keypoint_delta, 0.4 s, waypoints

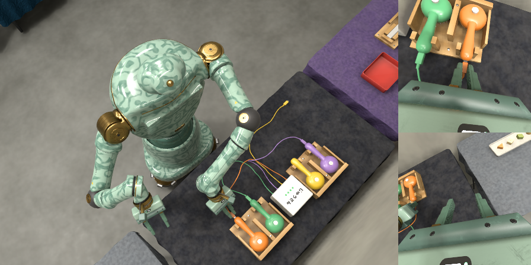R -226 1324 123, 34 72 -61, -88 1 -48, 50. L 50 1465 191, 45 77 -46, -72 0 -70, 12. Base. Camera 1518, -5 93 35, 100 6 0

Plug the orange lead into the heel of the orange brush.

R501500499500501501500501501 L510502491511497506494497490 B500500500
